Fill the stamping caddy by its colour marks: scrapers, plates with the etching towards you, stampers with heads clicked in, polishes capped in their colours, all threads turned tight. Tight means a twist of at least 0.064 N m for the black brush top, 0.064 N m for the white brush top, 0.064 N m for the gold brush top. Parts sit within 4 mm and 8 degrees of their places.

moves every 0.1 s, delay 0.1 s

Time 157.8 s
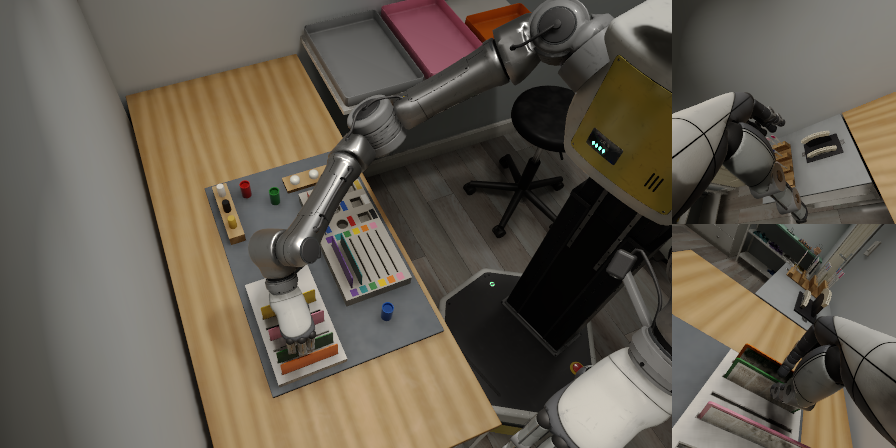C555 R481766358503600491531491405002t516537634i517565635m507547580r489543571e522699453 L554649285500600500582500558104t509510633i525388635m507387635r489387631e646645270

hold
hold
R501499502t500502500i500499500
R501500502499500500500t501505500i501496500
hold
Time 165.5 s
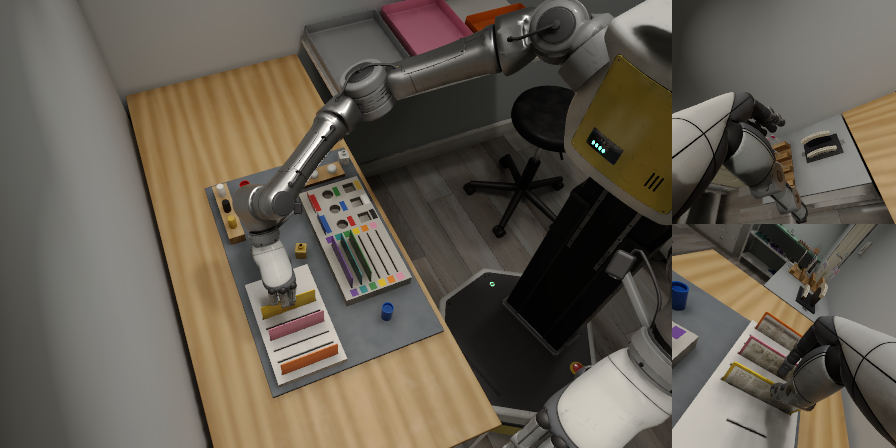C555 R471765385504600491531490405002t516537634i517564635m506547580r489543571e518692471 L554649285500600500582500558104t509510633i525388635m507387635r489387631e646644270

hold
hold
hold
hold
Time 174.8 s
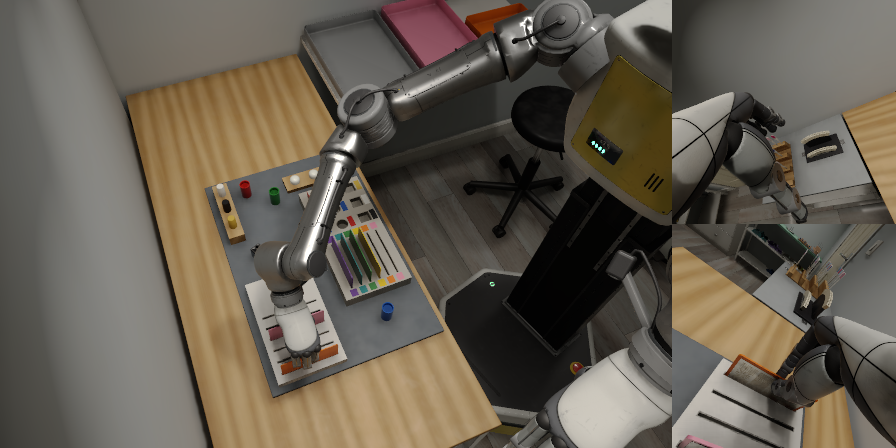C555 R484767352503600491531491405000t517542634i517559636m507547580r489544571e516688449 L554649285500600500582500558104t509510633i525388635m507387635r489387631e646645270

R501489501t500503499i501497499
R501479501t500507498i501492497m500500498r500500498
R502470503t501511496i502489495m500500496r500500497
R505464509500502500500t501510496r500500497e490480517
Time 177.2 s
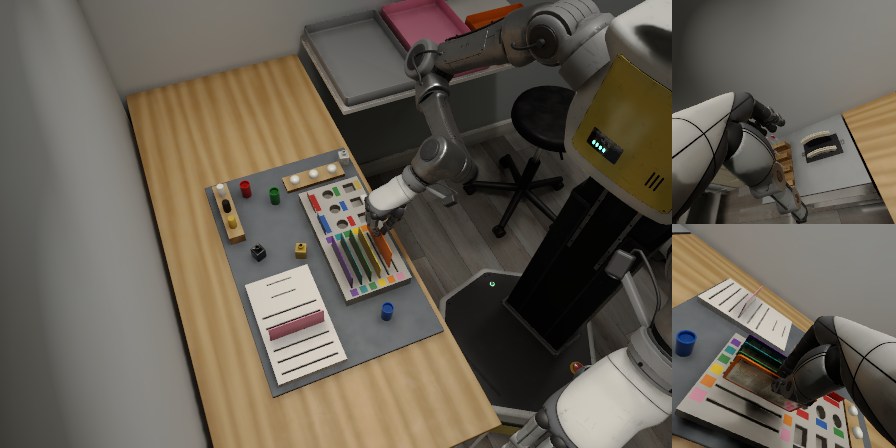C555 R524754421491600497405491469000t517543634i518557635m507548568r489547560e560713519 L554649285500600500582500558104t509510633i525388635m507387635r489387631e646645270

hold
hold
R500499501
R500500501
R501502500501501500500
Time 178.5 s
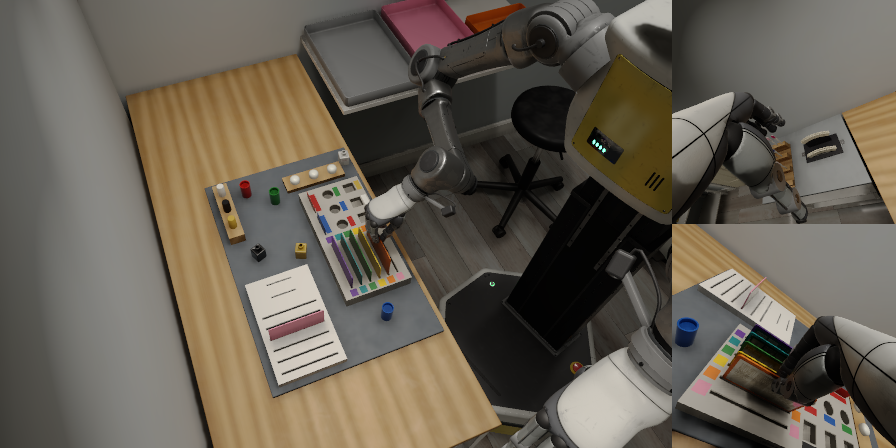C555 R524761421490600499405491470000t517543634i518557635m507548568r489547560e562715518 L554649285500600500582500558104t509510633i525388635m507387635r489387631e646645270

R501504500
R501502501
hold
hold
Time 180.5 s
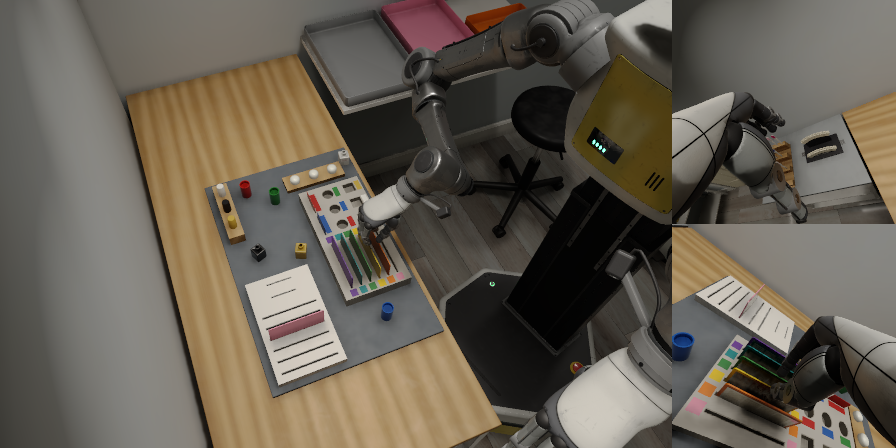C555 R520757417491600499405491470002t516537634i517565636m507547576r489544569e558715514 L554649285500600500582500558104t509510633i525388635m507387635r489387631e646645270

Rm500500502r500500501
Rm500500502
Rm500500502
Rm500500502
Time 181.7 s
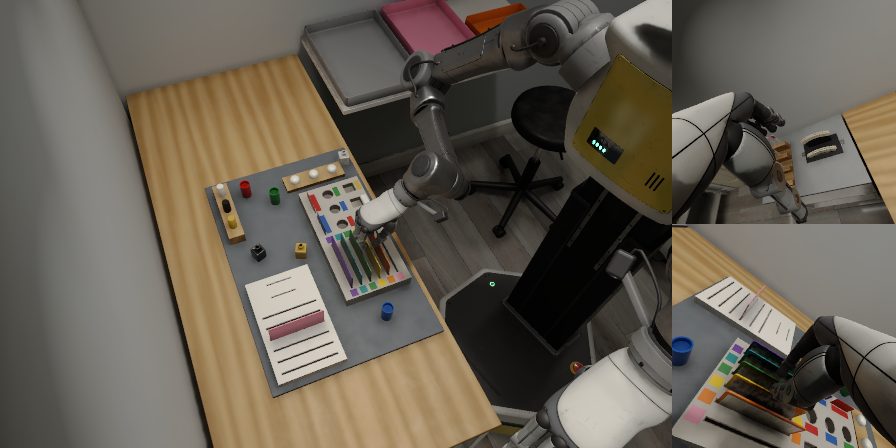C555 R519758415490600499405490470002t516537634i517565636m507547580r489544571e557716512 L554649285500600500582500558104t509510633i525388635m507387635r489387631e646645270

R501499500e528523492
Re540532487
Re544533482
Re545532478
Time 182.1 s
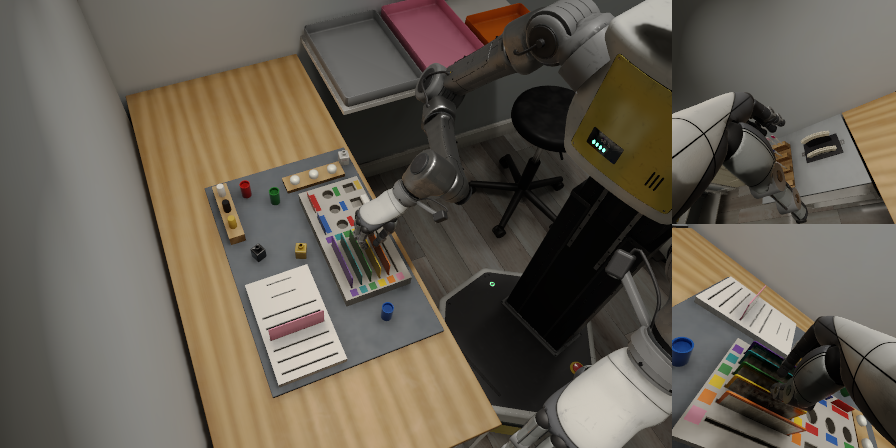C555 R519758415491600499405491470002t516537634i517565636m507547580r489544571e567724509 L554649285500600500582500558104t509510633i525388635m507387635r489387631e646645270

Re545529473
Re545526469
Re545523466
Re543520462
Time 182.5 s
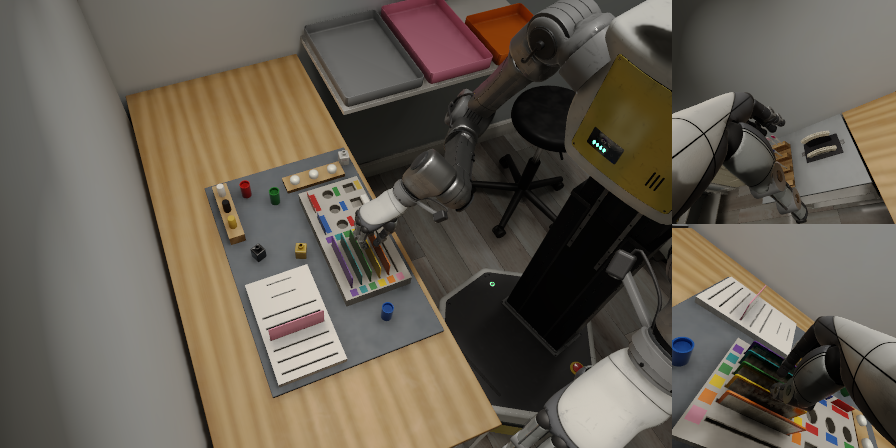C555 R519758415491600499405491470002t516537634i517565636m507547580r489544571e586736499 L554649285500600500582500558104t509510633i525388635m507387635r489387631e646645270

Re542517458
Re538513458
Re523507472
hold
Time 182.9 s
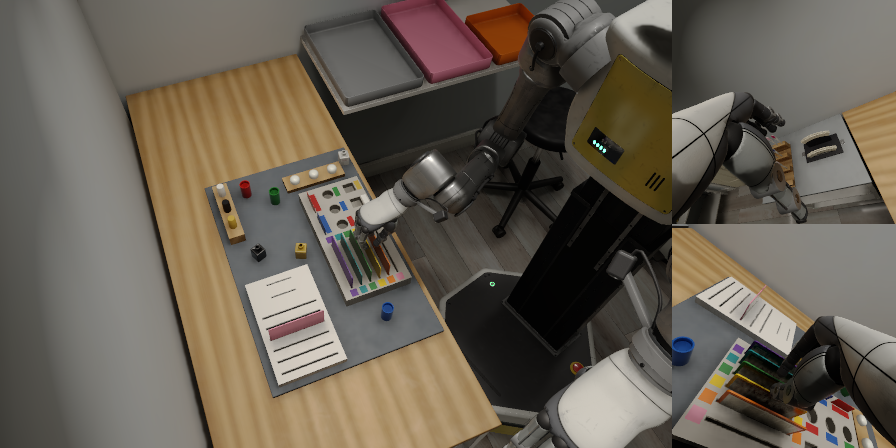C555 R519758415491600498405491470002t516537634i517565636m507547580r489544571e604743482 L555649285500600500582500558104t509510633i525388635m507387635r489387631e646645270

hold
R500500502
hold
R500499500500499500500
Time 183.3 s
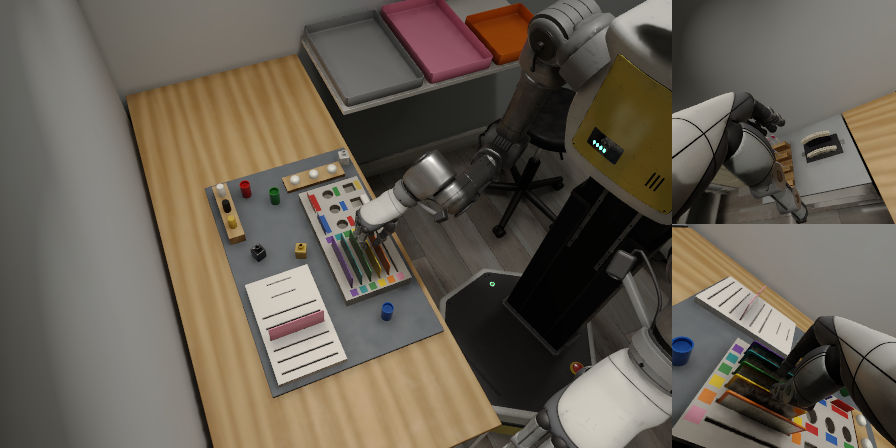C555 R519758415490600499405491470002t516537634i517565636m507547580r489544571e606744480 L554649285500600500582500558104t509510633i525388635m507387635r489387631e646645270

R496499496500495500500e484498508
R490499490500489500500e472496513
R481499482499481500500e458493514
R474500474499472499500
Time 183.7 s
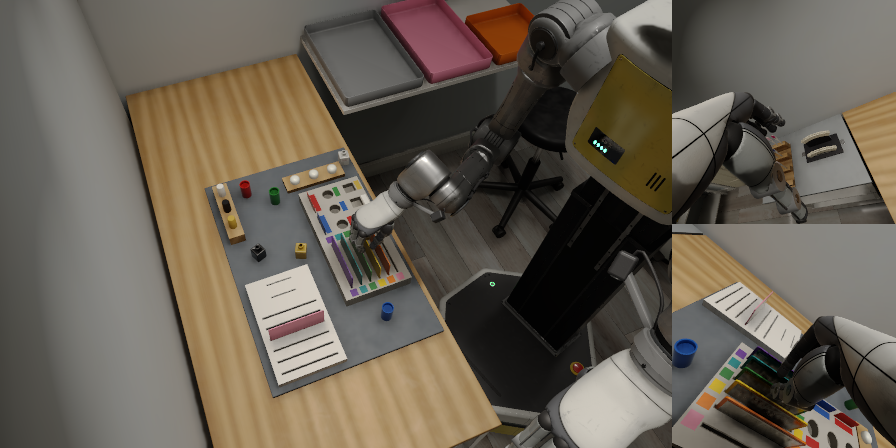C555 R516758412491600498409491459002t516537634i517565636m507547580r489544571e600743483 L555649285500600500582500558104t509510633i525388635m507387635r489387631e646645270

R467500467499464499500
R463499463499460499500
R461498461499458500500
R461498460498457499500e417459493
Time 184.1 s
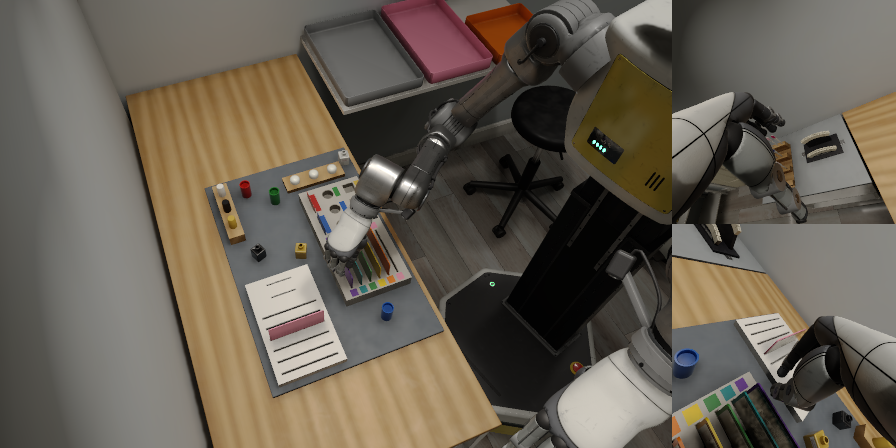C555 R502758397494600495442492419002t516537634i517565636m507547580r489544571e572736489 L554649285500600500582500558104t509510633i525388635m507387635r489387631e646645270

R461497461498458499500e422455478
R462496462498459499500e430454463
R464496464498462499500e441457450
R469497468498467499500
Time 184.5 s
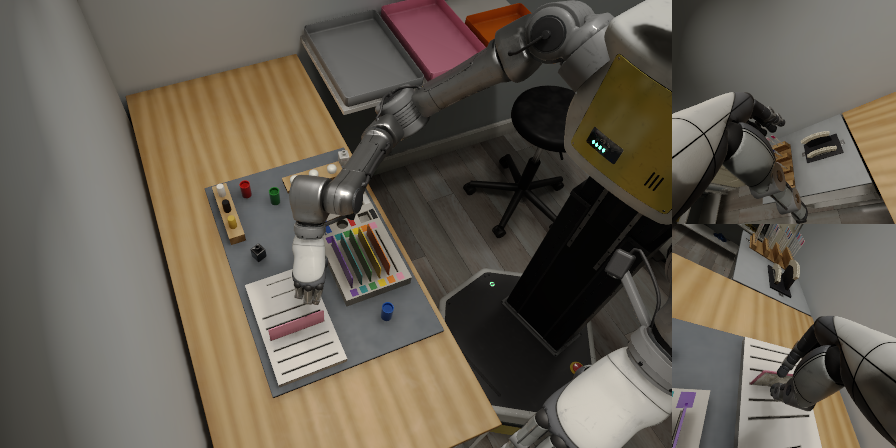C555 R485759381500600492499492400002t516537634i517565636m507547580r489544571e540717482 L554649285500600500582500558104t509510633i525388635m507387635r489387631e646645270

R478499476499476500500
R487503485499485500500
R495512494499492500500
R500518498
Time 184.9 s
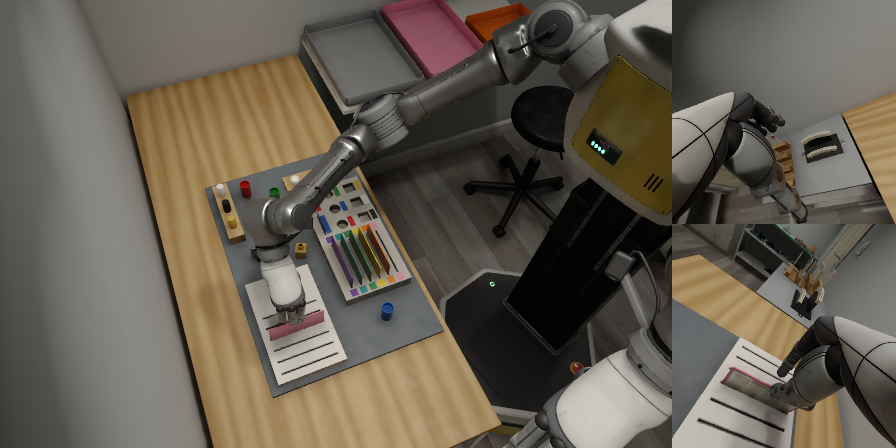C555 R476760372504600491530490405002t516537634i517565636m507547580r489544571e526706463 L554649285500600500582500558104t509510633i525388635m507387635r489387631e646645270

R501518501500500501500
R501512501
R501506501
hold
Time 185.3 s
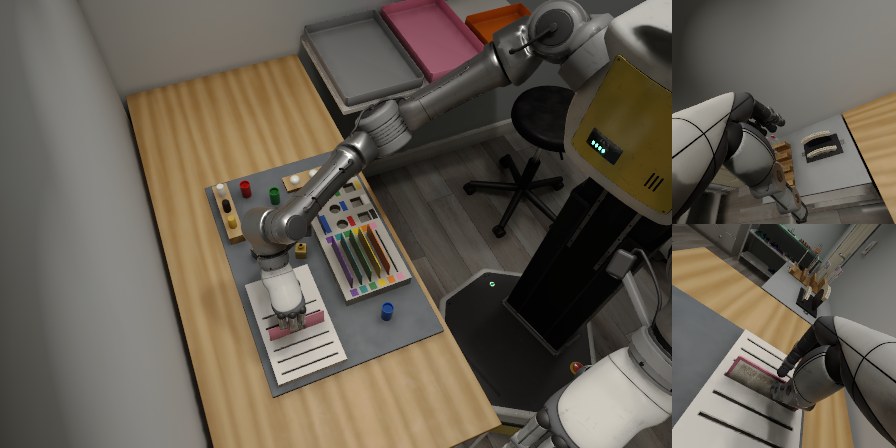C555 R476767372503600491531490406002t516537634i517565636m507547580r489544571e527707459 L554649285500600500582500558104t509510633i525388635m507387635r489387631e646645270

hold
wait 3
R501498501
hold
hold
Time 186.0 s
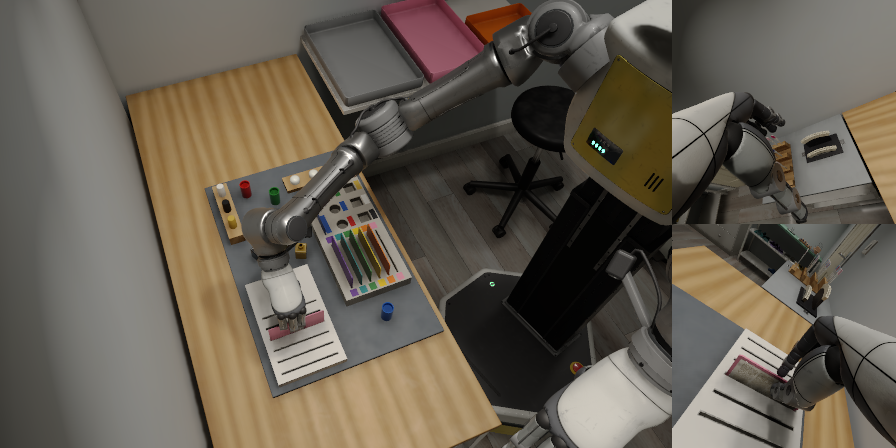C555 R476767372503600491531491405002t516537634i517565636m507547580r489544571e527707459 L554649285500600500582500558104t509510633i525388635m507387635r489387631e646645270

R502500499i500499500
R502501498t500504500i500495500
hold
Rt501504500i501494500
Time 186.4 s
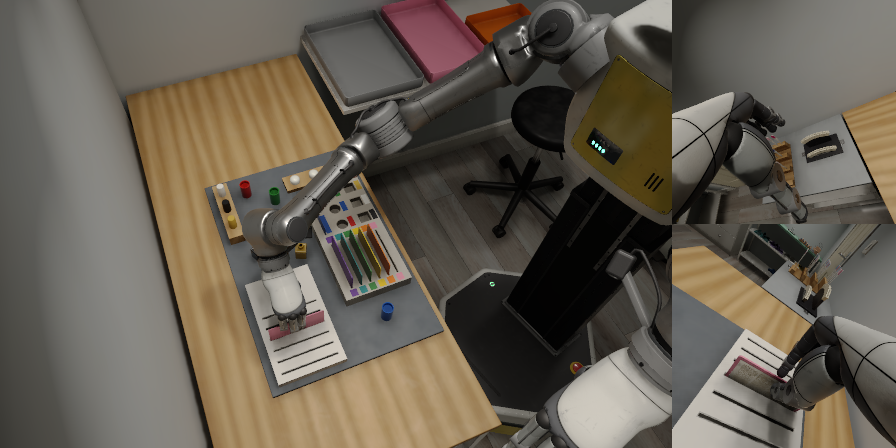C555 R476767371503600491531491405001t516538634i517563636m507547580r489544571e527707458 L554649285500600500582500558104t509510633i525388635m507387635r489387631e646645270

Rt501504500i501494500
R501498501t501504500
R501491501t500500499i500498499
R502482501501501500500t501504498i501494498m500500499
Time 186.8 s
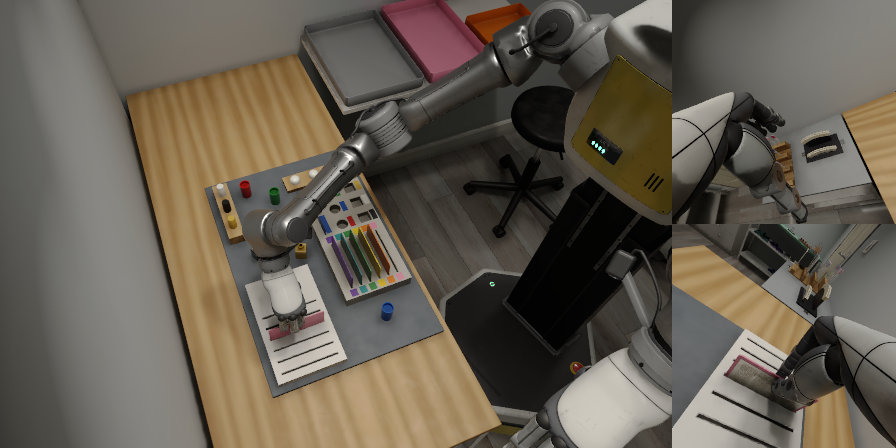C555 R476767371503600491531491405000t517542635i518558636m507547580r489544571e527707458 L554649285500600500582500558104t509510633i525388635m507387635r489387631e646645270

R503468503500503500500t501509496i502490496m500500497r500500497
R507458507500508500500t501512496i502489496m500500496
R515460515500517500500t501511497r500500497
R523469523500527500500t501511497m500500497r500500497
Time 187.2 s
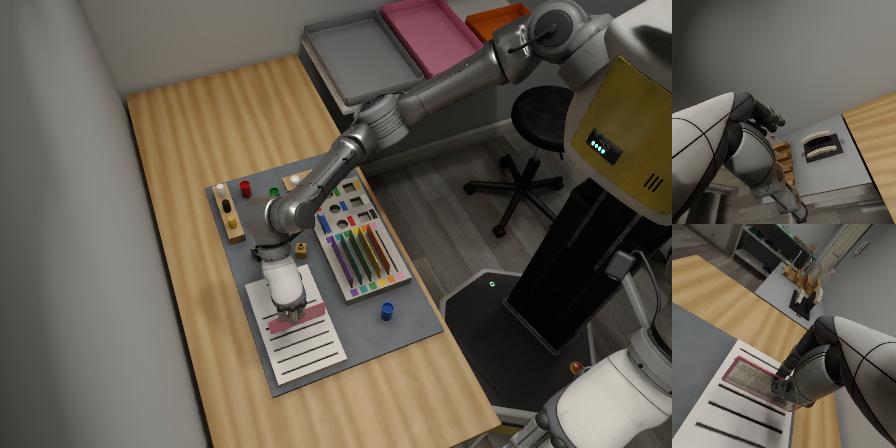C555 R477756372502600492526491404000t517542634i519556635m507547577r489544569e526706465 L554649285500600500582500558104t509510633i525388635m507387635r489387631e646645270

R534483532500537499500t501511497m500500497r500500497
R542493539499544499500t501510497i501489496m500500497r500500497e554541548
R548498543499547500500t501510497m500500497r500501497e569549536
R549499545500547501500e575548522
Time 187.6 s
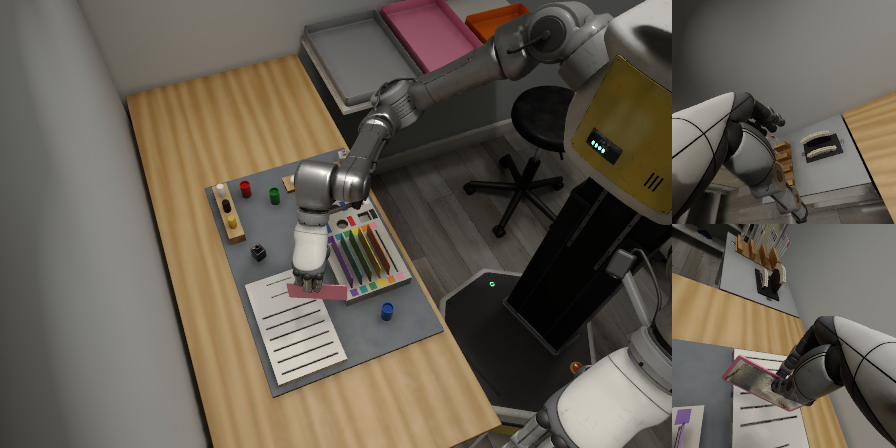C555 R490747385498600492476492403000t517543634i518557636m507547574r489544565e540717487 L554649285500600500582500558104t509510633i525388635m507387635r489387631e646645270

R549500546500543500500t501510496m500500497r500501497e576541512
R549500547500539500500e575534506
R547500546501534500500t501510496m500500497r500501498e569525505
R545501544501529500500
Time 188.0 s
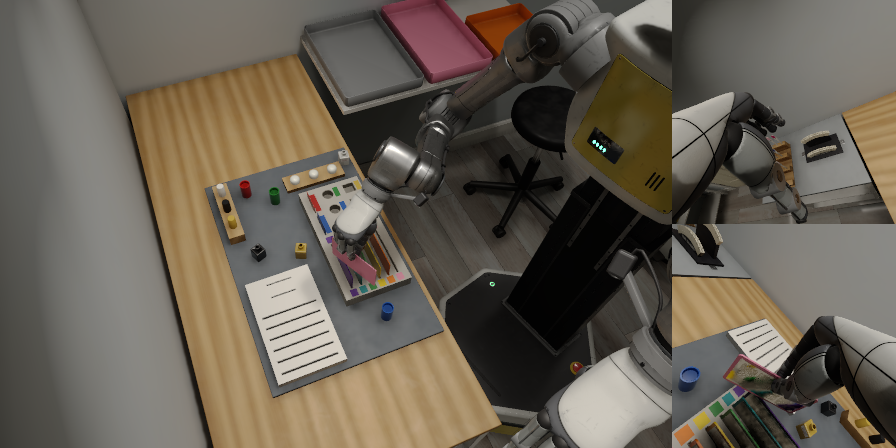C555 R511746404493599493424490436000t517542634i518556636m507547570r489545562e573734494 L554649285500600500582500558104t509510633i525388635m507387635r489387631e646645270

R538501538502522500500t501511497m500501498r500501499
R531502530502515499500t501511497
R520503520501509499500t501511496m500501499
R512505511501505499500t501511496
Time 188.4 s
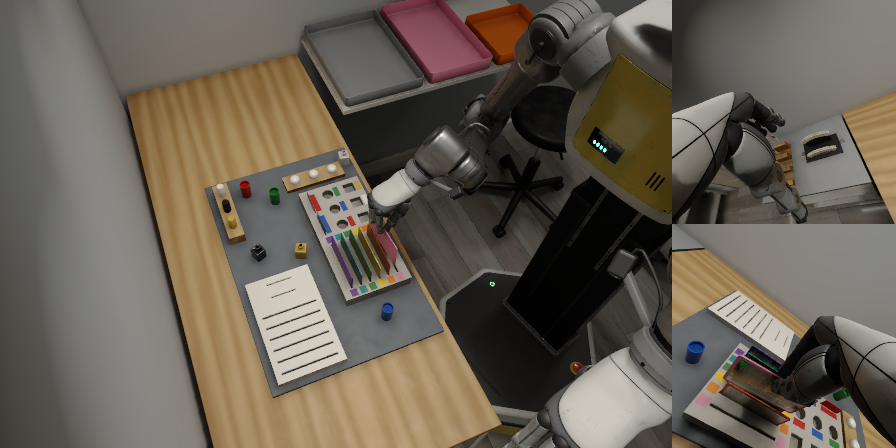C555 R527746420491599496407490465000t517542634i518556636m507548568r489546560e597739497 L555649285500600500582500558104t509510633i525388635m507387635r489387631e646645270

R506513505t501511496
R502519502t501510497
R501518501t501510497
R501513501t501510496
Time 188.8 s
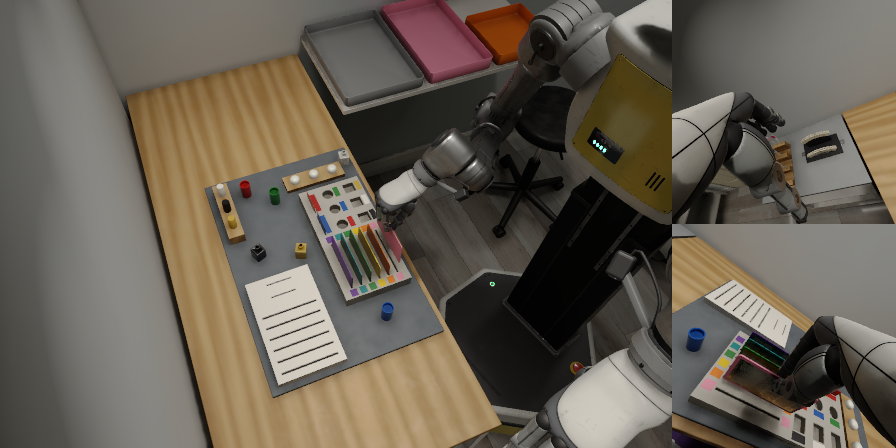C555 R530752422492600497405491469000t517542634i518556636m507548568r489546560e604739498 L554649285500600500582500558104t509510633i525388635m507387635r489387631e646645270

R501507501t501511496
Rt501511496
Rt501511497
Rt501511497
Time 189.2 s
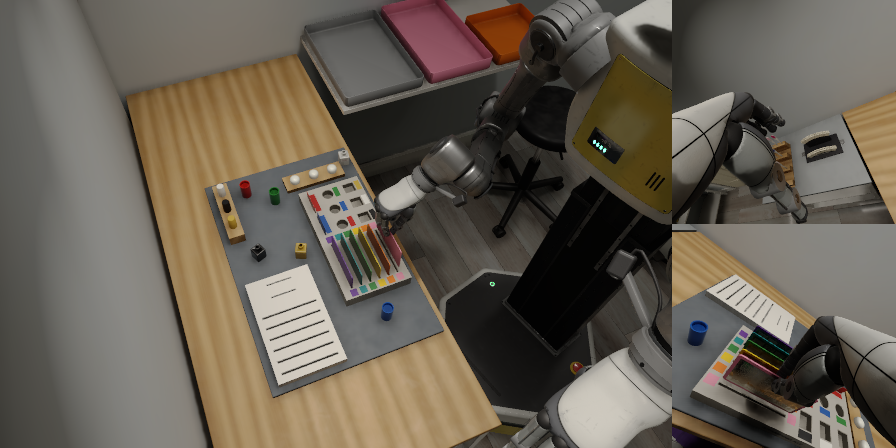C555 R530755422492600497405491469000t517542634i518556636m507548568r489546560e606738499 L554649285500600500582500558104t509510633i525388635m507387635r489387631e646645270

Rt501511496
R501502502501500502500t501511496
R502505502501501503500t501510496
R502508501t501510496e502499503
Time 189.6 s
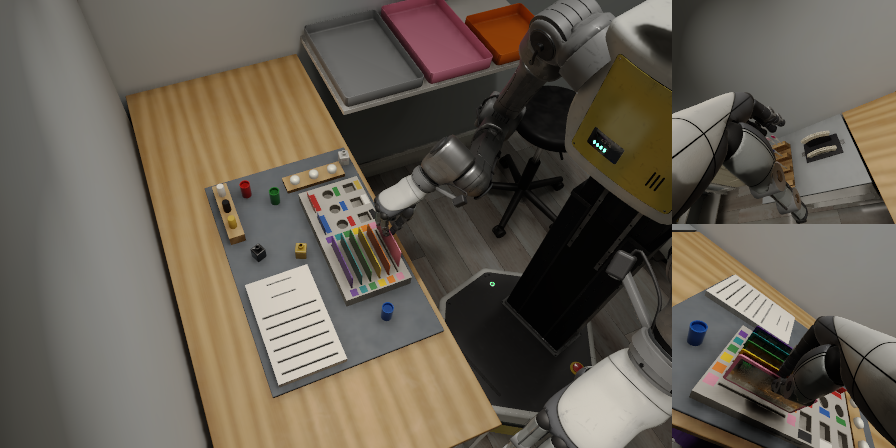C555 R530756423491600498405490469000t517543634i518556636m507548568r489546560e606738499 L554649285500600500582500558104t509510633i525388635m507387635r489387631e646645270

R501509501t501510496e500499503
R500508501t501511497
R500505501t501511497
R501504500t501511497
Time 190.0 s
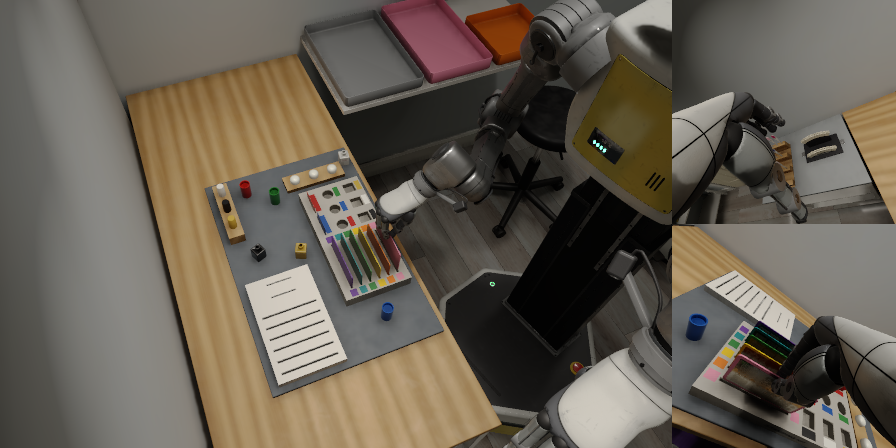C555 R530759423489599498405489470000t517542634i518556636m507548568r489546560e608738501 L554649285500600500582500558104t509510633i525388635m507387635r489387631e646645270

R501505501t501511496
R501505501t501511496
R500504501t501511496
Rt500511496
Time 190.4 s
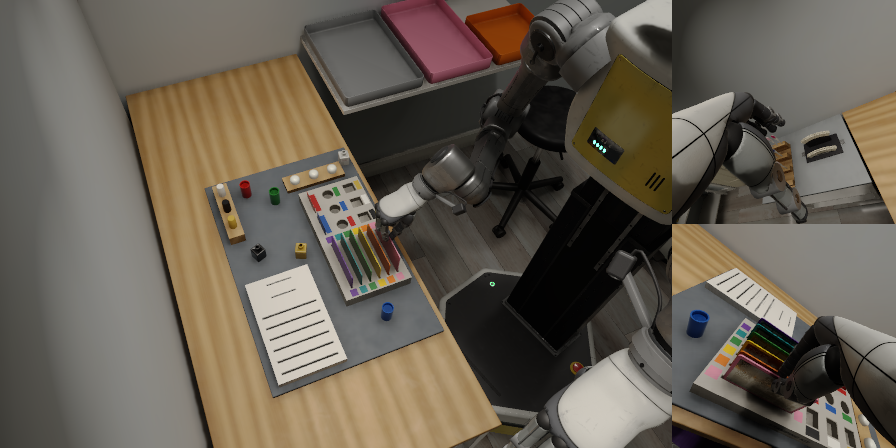C555 R530762423489599498405489470000t517543634i518556636m507548568r489546560e609738501 L554649285500600500582500558104t509510633i525388635m507387635r489387631e646645270

R501500501t500511496
Rt500511496
Rt500511496
R500500500t500508497i501492497
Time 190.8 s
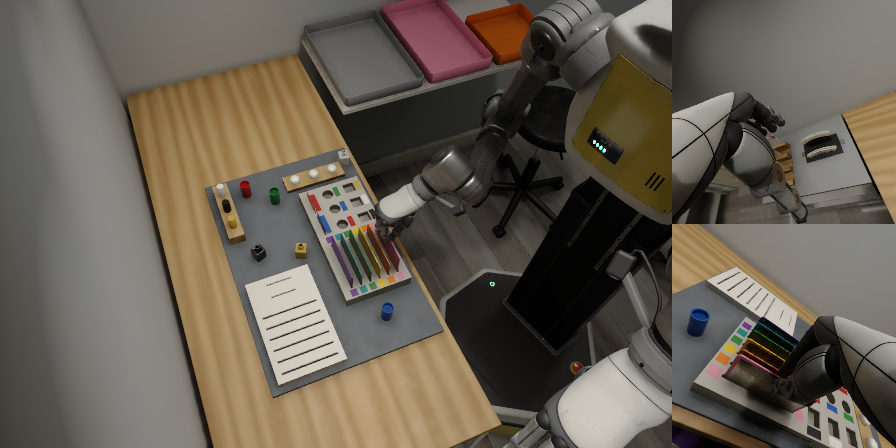C555 R530762423489599498405489470000t517543634i518556636m507548568r489546560e609738501 L554649285500600500582500558104t509510633i525388635m507387635r489387631e646645270

R500505500t500503499i500497499
R501510501t500499500i500501500
R501510501
R501507501t500499500i500501500
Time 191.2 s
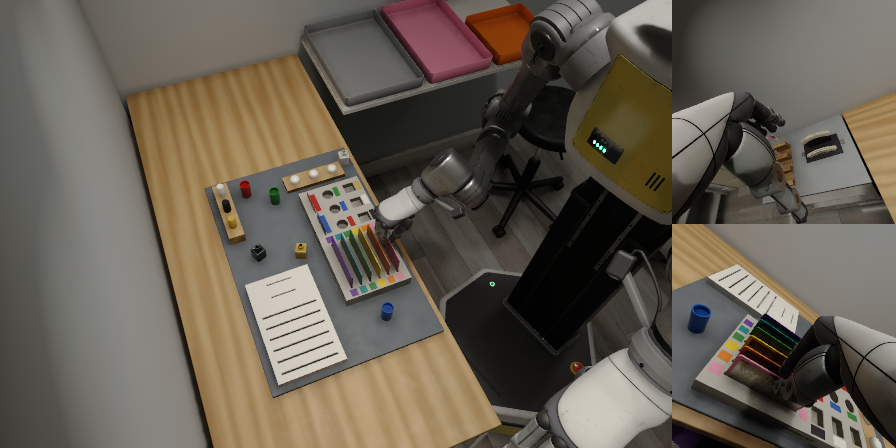C555 R530765423489599498405489470000t517541634i518558636m507548568r489546560e610738501 L554649285500600500582500558104t509510633i525388635m507387635r489387631e646645270

R501504501i500501500
Rt500497500i500503500
R502496501t499494500i499508500m500499503r500499503
R503491502t498491500i498511500m500499505r500498506
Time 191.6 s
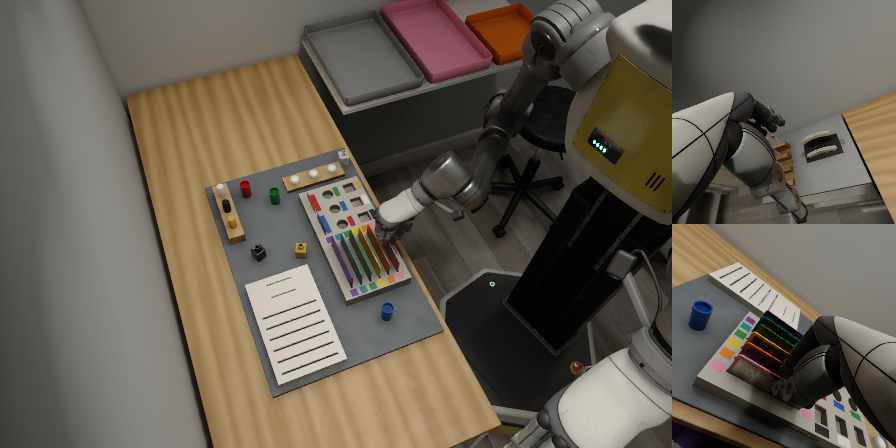C555 R530767423489599498405489470000t517539634i518559636m507548568r489546560e611738501 L554649285500600500582500558104t509510633i525388635m507387635r489387631e646645270

R501482502t498489500i498512500m500499509r500497507
R497475504t498488500i499512500r500498507
R486478509500503499500t498488500i500512500m500501504
R473488517500506499500t498491500i500510500m500500502r500500503e476499501
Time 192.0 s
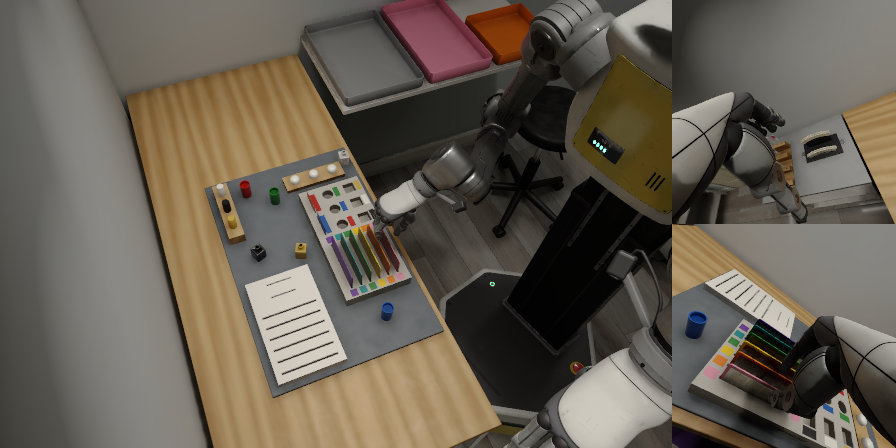C555 R529759424489599498405489470018t515526634i516574636m507547577r489543569e609738501 L555649285500600500582500558104t509510633i525388635m507387635r489387631e646645270

R458495525500508499500t499495500m500500502
R448498531501510499500t500499500r500500501
R443499534501511499500m500500502
R443499535500511499500
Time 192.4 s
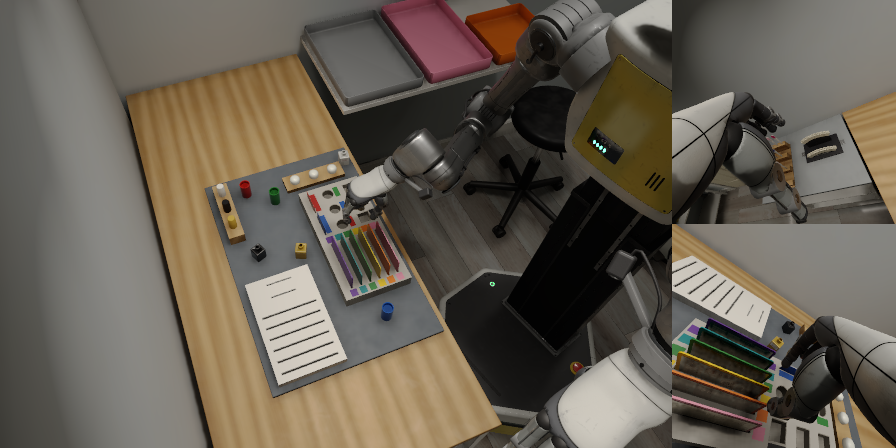C555 R511757435491600499402491483029t513520634i516582636m507547579r489543571e598737502 L554649285500600500582500558104t509510633i525388635m507387635r489387631e646645270

R443499535500512499500e464492501
R443498534500512499500
R442498534500511499500
R442499534500511499500
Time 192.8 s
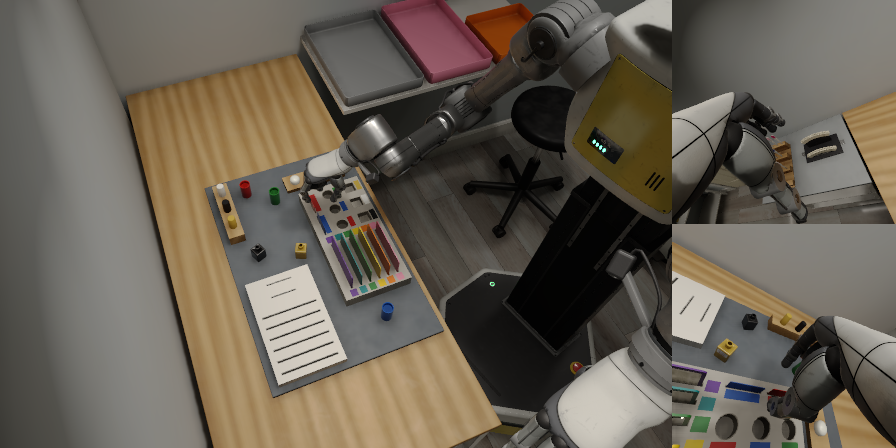C555 R487757450494600500400494499028t514520634i516582636m507547580r489543571e583734503 L554649285500600500582500558104t509510633i525388635m507387635r489387631e646645270

R444499534500512500500
R447500532500511500500
R459504525501508500500
R472510517501506500500
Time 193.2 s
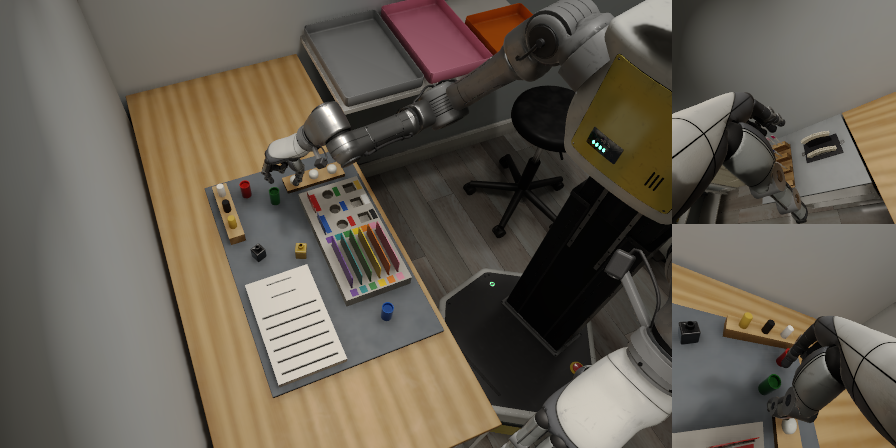C555 R463757464497600500401497515028t514520634i516582636m507547580r489543571e568730500 L554649285500600500582500558104t509510633i525388635m507387635r489387631e646645270

R486519510e493499495
R496525504e501502496
R501523501e504504496
R502515500
